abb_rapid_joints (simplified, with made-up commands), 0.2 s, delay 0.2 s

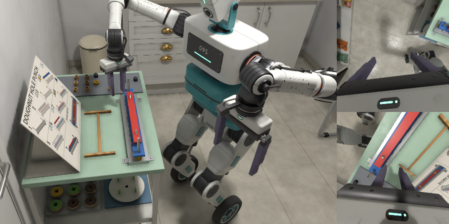R joints 117 49 -115 112 -75 80 -34, 422 -221 111, 0 0 -100, 100 3 0, 43. L joints 148 60 -130 80 114 -107 14, 430 449 300, 0 0 -100, 0 -100 0, 128. Torso joints 298. Base. Camera 998 816 972, -50 -59 -64, -79 61 6
T_ROB_R: MoveAbsJ [117.4,48.8,-114.9,111.9,-74.9,80.0,-33.8], v10, fine, tool0;
T_ROB_R: g_MoveTo 43.2;
T_ROB_L: MoveAbsJ [148.4,59.5,-129.9,79.7,114.0,-107.4,14.0], v10, fine, tool0;
T_ROB_L: g_MoveTo 128.0;
Set_torso [298.2];
Set_base [0.0,0.0,0.0];

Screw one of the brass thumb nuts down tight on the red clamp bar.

T_ROB_R: MoveAbsJ [118.4,65.3,-119.1,115.0,-80.9,82.7,-62.6], v400, fine, tool0;
T_ROB_L: MoveAbsJ [148.5,59.4,-129.9,79.5,114.0,-107.6,13.9], v10, fine, tool0;
Set_torso [296.5];
Set_base [-0.3,0.0,0.0];
